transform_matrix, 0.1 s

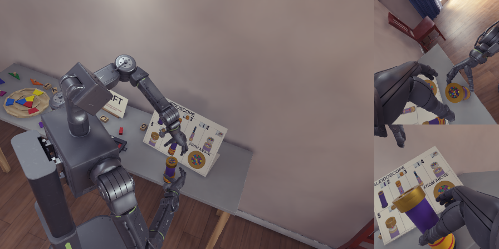R 455 -66 857, 20 94 -28, 98 -18 9, 76, tips 13 -5 105, 18 83 105, 4 84 105, -10 84 102, -24 83 88. L 457 -42 1021, -16 20 -97, -59 76 26, 76, tips 13 5 105, 20 -84 105, 5 -83 105, -9 -34 56, -18 -32 50. Base. Camera -148 -701 2128, 49 49 -72, 80 -59 14
right matrix: -0.032 0.980 0.196 0.455 0.291 -0.179 0.940 -0.066 0.956 0.087 -0.280 0.857; gripper: 0.076; thumb: 0.013 -0.005 0.105; index: 0.018 0.083 0.105; middle: 0.004 0.084 0.105; ring: -0.010 0.084 0.102; little: -0.024 0.083 0.088
left matrix: -0.788 -0.594 -0.160 0.457 -0.615 0.762 0.204 -0.042 0.000 0.259 -0.966 1.021; gripper: 0.076; thumb: 0.013 0.005 0.105; index: 0.020 -0.084 0.105; middle: 0.005 -0.083 0.105; ring: -0.009 -0.034 0.056; little: -0.018 -0.032 0.050
base: 0.000 0.000 0.000

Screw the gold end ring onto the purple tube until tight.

right matrix: -0.033 0.980 0.196 0.445 0.289 -0.178 0.941 -0.112 0.957 0.087 -0.277 0.873; middle: 0.004 0.083 0.105; little: -0.024 0.084 0.088
left matrix: -0.788 -0.594 -0.160 0.457 -0.615 0.761 0.205 -0.041 0.000 0.259 -0.966 1.020; middle: 0.005 -0.084 0.105
